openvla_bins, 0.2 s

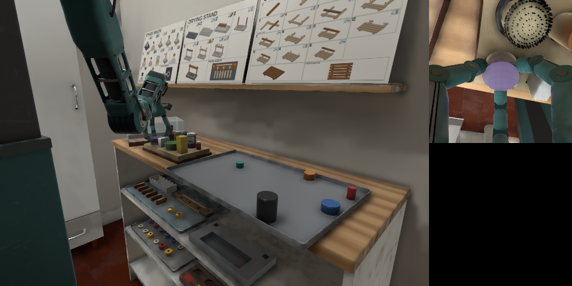R -247 -23 1015, 1 97 26, 44 23 -87, 41, tips 0 -28 151, 26 15 151, -25 14 151. Camera 287, -1 -97 -25

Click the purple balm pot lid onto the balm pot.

128 128 128 128 128 128 45 128 123 130 134 131 132 122 131 132
